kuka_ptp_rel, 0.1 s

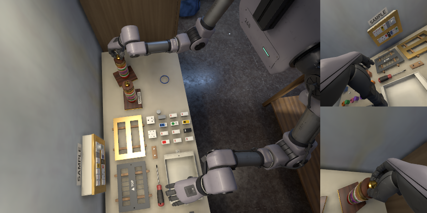R joints 14 3 89 -22 -75 44, 542 -354 222, 0 2 -100, 73 -68 -1, 19, tips 15 30 124, 22 63 125, 5 64 125, -12 42 56, -28 40 51. L joints -9 25 121 18 -73 13, 433 359 258, 0 0 -100, -100 0 0, 96, tips 15 12 123, 26 -105 124, 5 -106 125, -16 -106 122, -40 -102 103. Torso joints 720. Base. Camera 505 304 1062, -11 -34 -93, -95 30 0

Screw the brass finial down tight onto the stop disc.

R: PTP_REL {A1 2.88, A2 -1.39, A3 -4.95, A4 -4.86, A5 -4.63, A6 11.16}
R: GRIP(4.3)
L: PTP_REL {A1 -0.01, A2 0.06, A3 0.00, A4 0.03, A5 0.02, A6 0.03}
